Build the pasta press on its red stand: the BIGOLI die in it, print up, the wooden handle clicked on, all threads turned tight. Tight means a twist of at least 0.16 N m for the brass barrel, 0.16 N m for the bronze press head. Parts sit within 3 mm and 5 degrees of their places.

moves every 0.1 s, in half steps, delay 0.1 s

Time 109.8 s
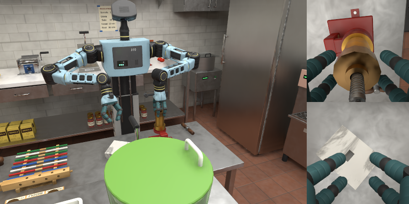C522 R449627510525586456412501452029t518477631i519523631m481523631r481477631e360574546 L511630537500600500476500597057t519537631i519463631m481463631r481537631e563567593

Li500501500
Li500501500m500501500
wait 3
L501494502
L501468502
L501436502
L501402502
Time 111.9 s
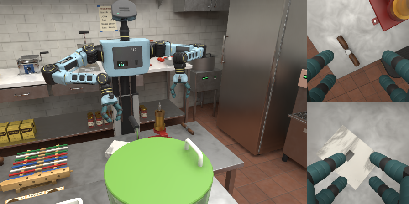C522 R449627510525586456412501452029t518477631i519523631m481523631r481477631e360574546 L545615560503599490401504509061t519539631i519462631m481462631r481538631e580560632

L550656537507438505500
L538662530507452505500
L528660524507462505500e494534480
L520642517507474505500e493536472
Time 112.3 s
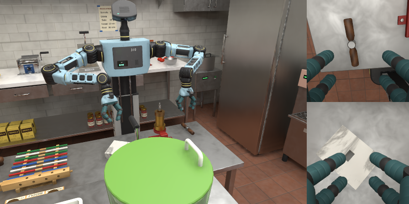C522 R449627510525586456412501452029t518477631i519523631m481523631r481477631e360574545 L554639566502600496404501472061t519539631i519462631m481462631r481538631e580565637

L515616512506482504500e493532472
L508574507e494524479
L503540505
L499514503
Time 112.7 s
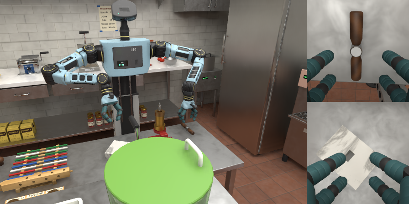C522 R449627510525586456412500452029t518477631i519523631m481523631r481477631e360574546 L557659568500600500408500461061t519539631i519462631m481462631r481538631e579570633

hold
hold
hold
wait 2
L497498499
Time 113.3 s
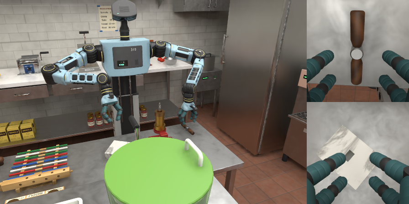C522 R449627510525586456412500452029t518477631i519523631m481523631r481477631e360574546 L557660568500600500408500460061t519539631i519462631m481462631r481538631e579570633

hold
hold
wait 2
L502520504t500489500i500511500m500511500r500490500
L504540503500502500500t500494499i500510499m500510499r500490499
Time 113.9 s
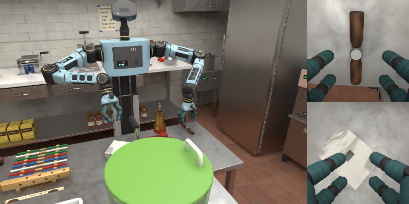C522 R449627510525586456412500452029t518477631i519523631m481523631r481477631e360574546 L556660568500600500408500460060t519538631i519462631m481462631r481538631e579570633

L504556503t500497500i500504500m500504500r500496500
L504560503t500496500i500504500m500505500r500496500
L501560502t500489498i500514497m500514497r500486497
L501554502t500496500i500503500m500503500r500497500
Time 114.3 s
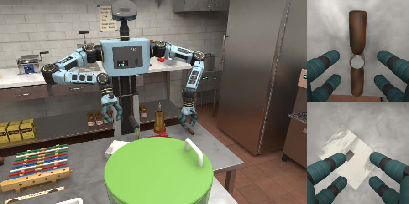C522 R449627510525586456412500452029t518477631i519523631m481523631r481477631e360574546 L557669568500600501408500461044t519531631i519470631m481470631r481530631e578573630

L498538501t500492498i500514497m500513497r500487497
L499520503t500503501i500496501m500496501r500505501
hold
Lm500493502r500507502
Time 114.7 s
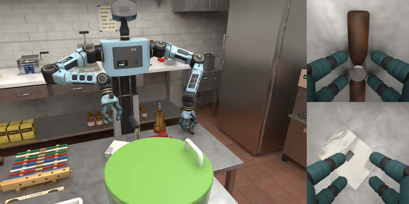C522 R449627510525586456412500452029t518477631i519523631m481523631r481477631e360574546 L557675568500600500408500461030t519525630i519478630m481478630r481522629e577576628

Li500496501
hold
Lt500495500i500505500m500505500r500496500
Li500505500
Lt500495500i500505500r500495500
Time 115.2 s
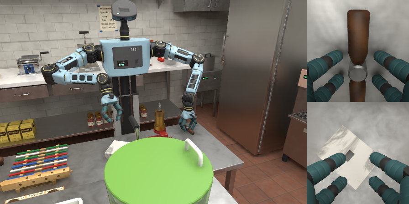C522 R449627510525586456412500452029t518477631i519523631m481523631r481477631e360574546 L557675568500600500408500461037t519527631i519474631m481473631r481527631e577576628

Lt500495500i500505500m500505500r500495500
Lt500495500i500505500m500505500r500495500
Lt500495500i500505500m500505500r500495500
Lt500495500i500505500m500505500r500495500
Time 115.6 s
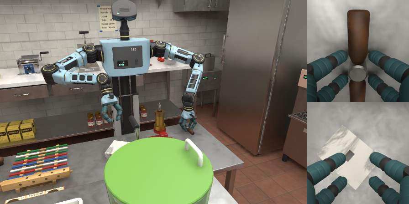C522 R449627510525586456412500452029t518477631i519523631m481523631r481477631e360574546 L557675568500600500408500461024t519520631i519480631m481480631r481521631e577576628

Lt500495500i500505500m500505500r500495500
Lt499500500i500501500m500501500r500498500
Lt500488495i500519492m500519492r500482493
Lt500476488i500536479m500535479r500465480
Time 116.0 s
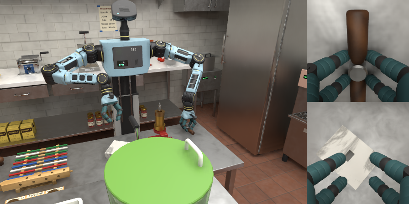C522 R449627510525586456412500452029t518477631i519523631m481523631r481477631e360574546 L557675568500600500408500461018t519517632i519483632m481483632r481518631e577576628

Lt500468480i500545465m500545465r500456466
L498492501i500543466m500543466r500457467
L498464501499502498500t500470482m500543467
L496426500t501471482r500458468
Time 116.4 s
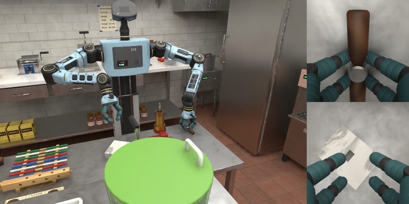C522 R449627510525586456412500452029t518477631i519523631m481523631r481477631e360574546 L557675568500600500408500461013t518514630i519485631m481485630r481515630e577576628

L490384498496504497500
L482352496494504496500
L474332493491506496500
L468324489491510496500
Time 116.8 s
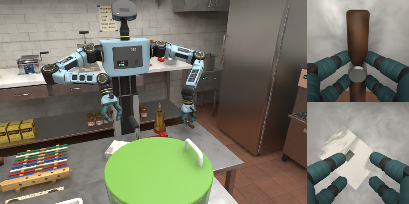C522 R449627510525586456412500452029t518477631i519523631m481523631r481477631e360574546 L556661568501600499407501462013t518514630i519485631m481485630r481515630e579571633

L460324487493512495500
L453326483494516496500
L442328478494520496500e503462480
L431332475494524496500e501460459
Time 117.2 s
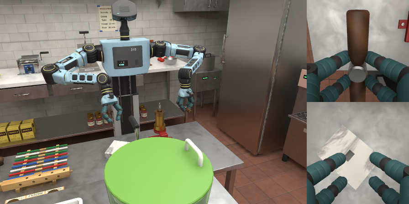C522 R449627510525586456412500452029t518477631i519523631m481523631r481477631e360574546 L551634566504600494405501468013t518514630i519485631m481485630r481515630e580564637

L415344469494530496500
L398358462492536497500
L376386455495542498500
L358418446498548501500
